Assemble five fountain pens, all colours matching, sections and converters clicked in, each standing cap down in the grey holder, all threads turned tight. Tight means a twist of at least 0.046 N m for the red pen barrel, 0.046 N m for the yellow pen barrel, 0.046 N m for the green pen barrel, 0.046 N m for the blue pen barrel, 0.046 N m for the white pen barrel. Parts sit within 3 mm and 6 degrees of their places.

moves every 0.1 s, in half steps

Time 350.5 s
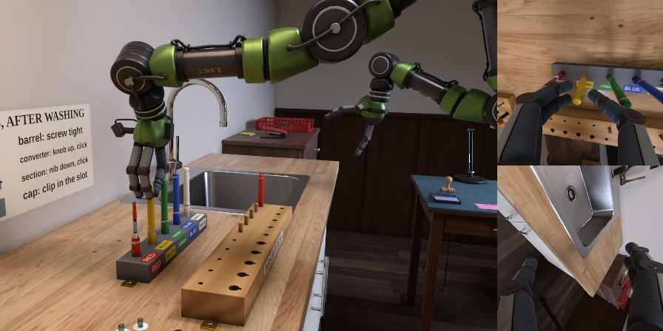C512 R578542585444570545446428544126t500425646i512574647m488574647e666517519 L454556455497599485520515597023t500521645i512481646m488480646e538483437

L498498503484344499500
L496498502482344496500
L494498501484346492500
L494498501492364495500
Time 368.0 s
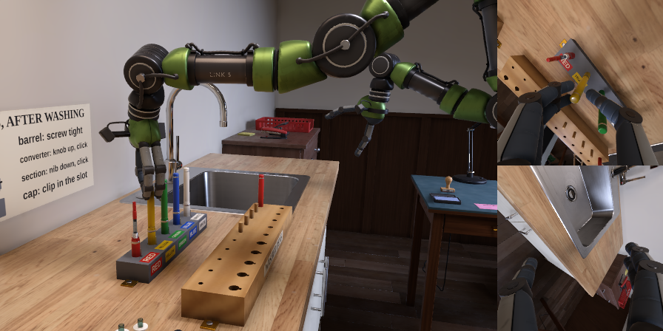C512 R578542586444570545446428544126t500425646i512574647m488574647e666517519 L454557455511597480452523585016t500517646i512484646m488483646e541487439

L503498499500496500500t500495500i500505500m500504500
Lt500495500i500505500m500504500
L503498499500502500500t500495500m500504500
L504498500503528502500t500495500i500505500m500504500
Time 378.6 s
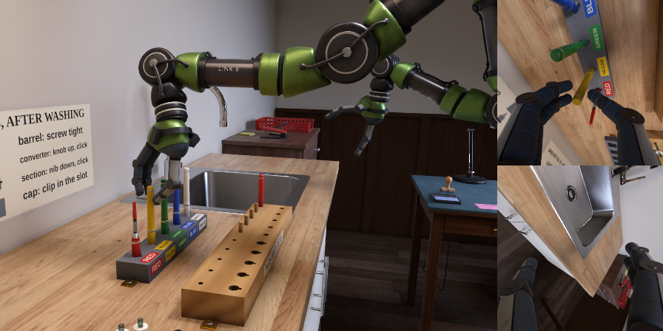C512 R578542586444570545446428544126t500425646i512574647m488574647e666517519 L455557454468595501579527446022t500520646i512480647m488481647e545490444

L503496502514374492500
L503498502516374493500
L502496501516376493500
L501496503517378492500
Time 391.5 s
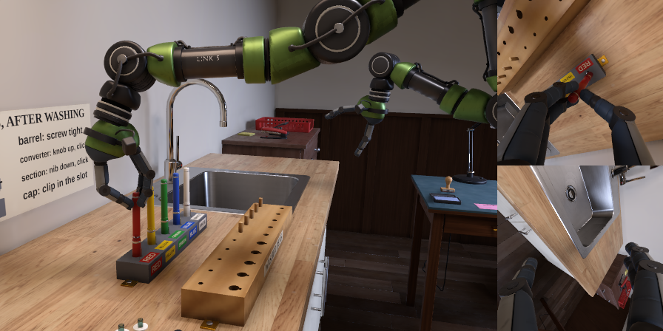C512 R578542585444570545446428544126t500425646i512574647m488574647e666517519 L450557439524596512414527456000t500508644i512489647m488491646e537482434

L501498503499572502500
hold
hold
L503498499502504501500
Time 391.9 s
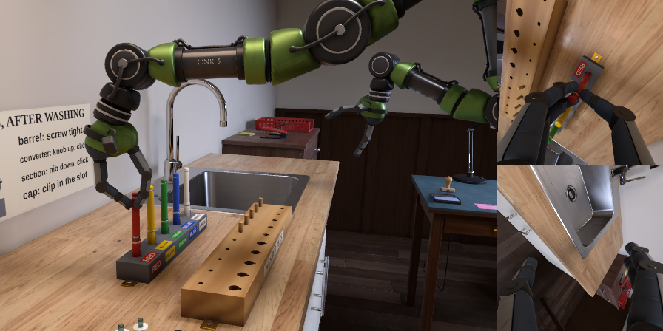C512 R578542585444570545446428544126t500425646i512574647m488574647e666517519 L450557439526596504405527485000t500508644i512489647m488491646e537482434

hold
hold
hold
L504498500500498500500t500492496i500507497m500507497
L504496500t500500499i500501499m500500499
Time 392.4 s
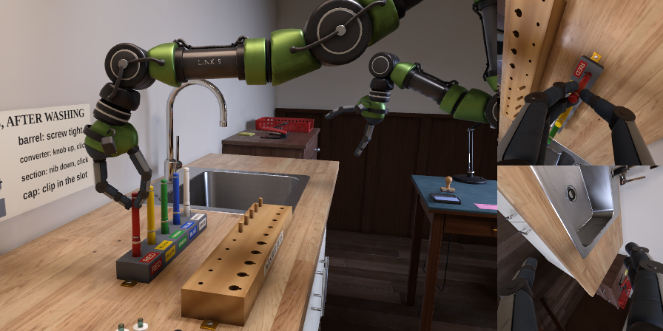C512 R578542585444570545446428544126t500425646i512574647m488574647e666517519 L450557439526596504405526486000t500508644i512489647m488491646e537483434

L504496500500494500500t500509501i500494500m500492500
L503496499500486500500t500512501i500492500m500490500
L504496498500462500500t500512501i500491500m500490500
L505496496500434500500t500507500i500493500m500492500
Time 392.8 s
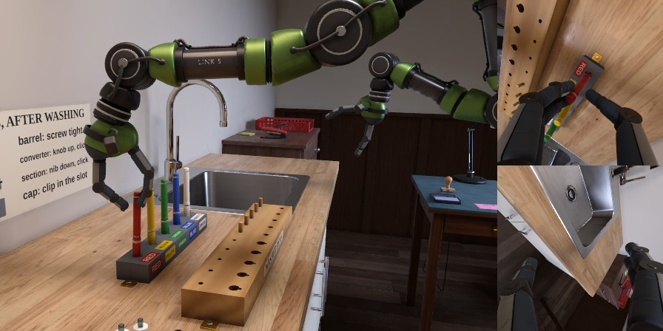C512 R578542585444570545446428544126t500425646i512574647m488574647e666517519 L450556439526596506406527478018t500518645i512483647m488483646e537483434

L506496494500398500500t500502500i500495500m500494500
L509498494500370500500
L509498494500354500500i500501500m500501500
L510496495498346499500
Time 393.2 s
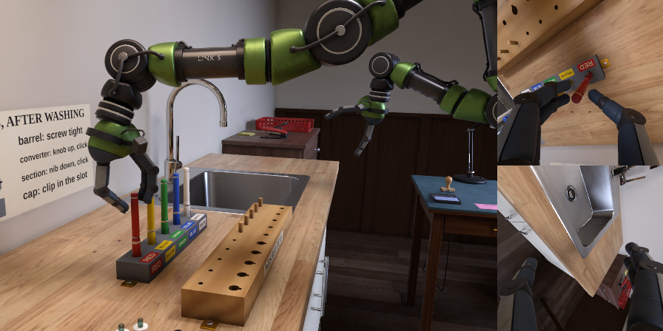C512 R578542585444570545446428544126t500425646i512574647m488574647e666517519 L450556438517596521438527427025t500521645i512478647m488478646e537483434

L509496496498344499500m500503500
L511496497498344499500
L512498500498344499500i500501500
L512496500498346499500
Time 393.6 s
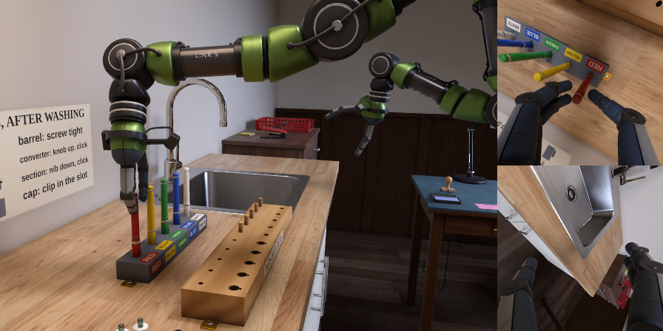C512 R578542585444570545446428544126t500425646i512574647m488574647e666517519 L451556438495596527517527405023t500520645i512480646m488480646e536481434

L511496502500346500500
L510496504500346500500
L508498505500344500500
L507496507499344497500
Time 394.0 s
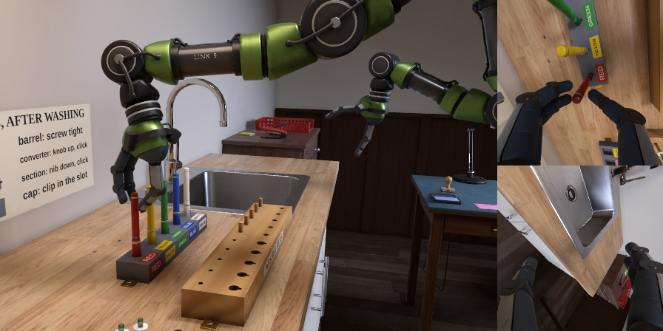C512 R578542585444570545446428544126t500425646i512574647m488574647e666517519 L452556439476596514583528452023t500520645i512481646m488481646e535480434

L507496507500344496500
L505496508503344492500
L503498507507344488500
L500496504514344485500
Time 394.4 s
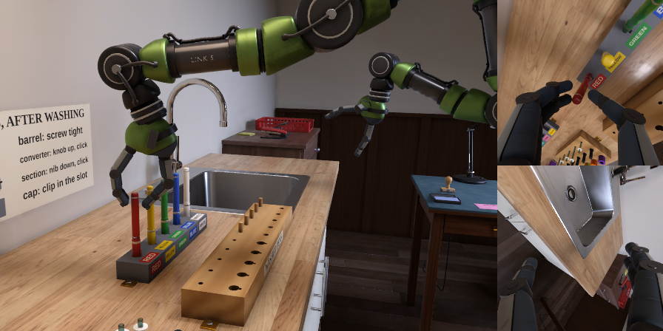C512 R578542585444570545446428544126t500425646i512574647m488574647e666517519 L451556440476597492591525534023t500520645i512481646m488481646e532476433

L499496502517344484500
L498496499516344486500
L499496502508346491500
L499498502499346494500
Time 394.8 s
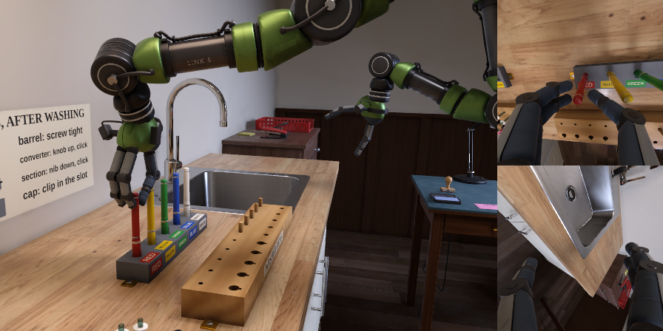C512 R578542585444570545446428544126t500425646i512574647m488574647e666517519 L451556440494599486532515593023t500520645i512481646m488481646e532476430

L500498504488346497500
L497498505482344496500
L496498502483344494500
L494498501487348494500
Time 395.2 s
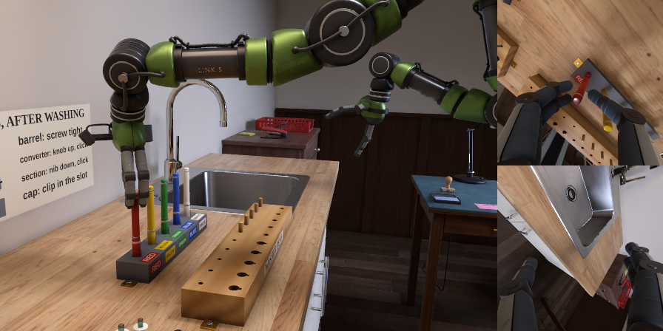C512 R578542585444570545446428544126t500425646i512574647m488574647e666517519 L450556440513597480450523584023t500520645i512481646m488481646e537483432

L497498498493364496500
L497498498497388498500
L499498497499426502500
hold
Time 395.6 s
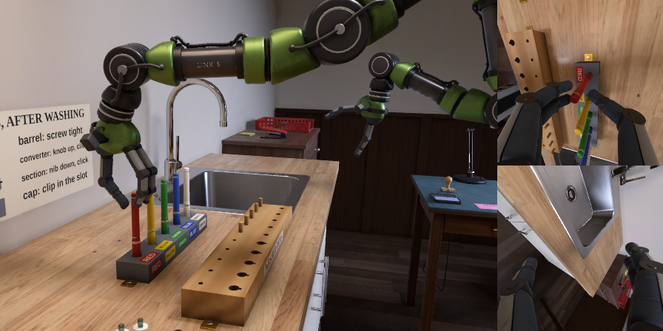C512 R578542585444570545446428544126t500425646i512574647m488574647e666517519 L450556439526596491410527534023t500520645i512481646m488481646e537482434

hold
hold
hold
hold
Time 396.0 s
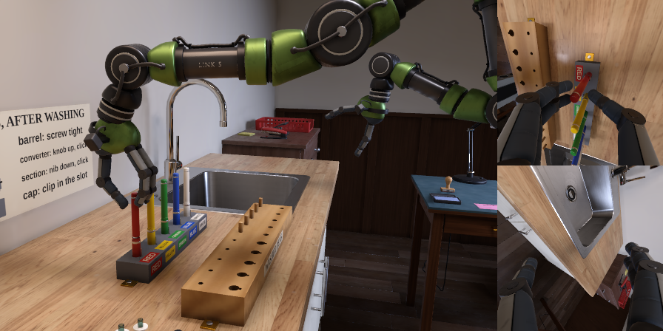C512 R578542585444570545446428544126t500425646i512574647m488574647e666517519 L450556439525596492408526528023t500520645i512481646m488481646e537483434

Lt500495500i500505500m500504500
L504498500500498500500
Lm500504500
L504498500500496500500t500495500i500505500m500504500
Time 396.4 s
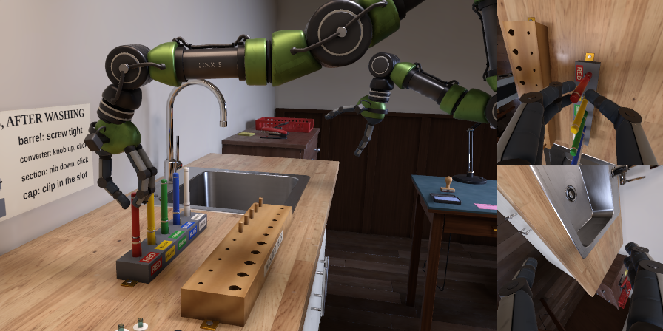C512 R578542585444570545446428544126t500425646i512574647m488574647e666517519 L450556439525596492407526527014t500516645i512485646m488484646e538483434

Lt500495500i500505500m500504500
L503498499500502500500i500505500m500504500
L503498502500526500500t500495500i500505500m500504500
L503498502500556500500t500498500i500505500m500504500
